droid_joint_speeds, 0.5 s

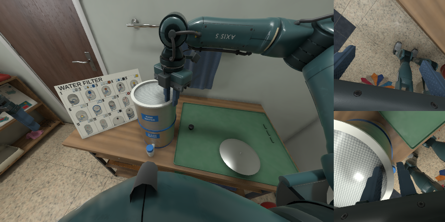R joints 108 28 -93 102 -74 92 125, 421 -71 305, 1 0 -100, -77 -64 -1, 26. L joints 100 84 -80 116 -81 107 -137, 351 398 304, 1 0 -100, 18 -98 0, 110. Torso joints 433. Base. Head -8 45. Camera 110 -11 564, 70 -10 -70, -14 -99 0

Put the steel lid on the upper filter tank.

[0.08, 0.09, 0.06, 0.03, 0.08, 0.09, -0.04, 0.77, 0.00, 0.00, 0.00, 0.00, 0.00, 0.00, 0.01, 0.00, 0.000, 0.000, 0.000, 0.000, 0.00, 0.00]
